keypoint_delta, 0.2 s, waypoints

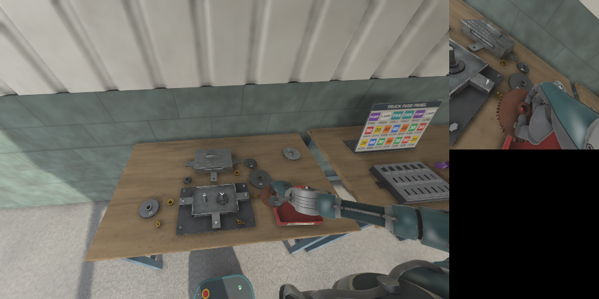R 222 653 310, -8 100 1, -8 -2 100, 13, tips 17 29 107, 17 68 109, 6 45 63, -10 43 56, -22 42 51. Base. Head -8 47. Camera 1569, 0 73 68, 100 0 0

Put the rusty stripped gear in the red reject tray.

R551506497499499513501500487t503523487i505477486m500500500r500500500l500500500 B500500500
